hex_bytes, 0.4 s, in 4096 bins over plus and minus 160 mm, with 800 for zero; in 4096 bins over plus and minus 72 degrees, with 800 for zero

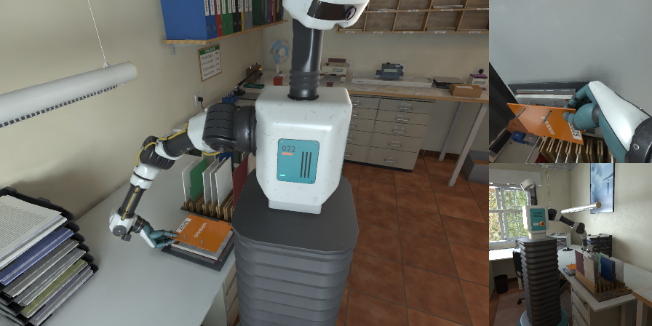R -312 806 789, 95 17 27, -14 98 -13, 0, tips 16 40 124, 22 53 126, 3 51 125, -12 50 122, -25 52 107. Base. Camera 864, -2 51 86, 100 4 0

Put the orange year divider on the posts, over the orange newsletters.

7628137397CE7FA803DA87F872182F8048C281C7FF8B08147FC8BC8067F286F80C800800800
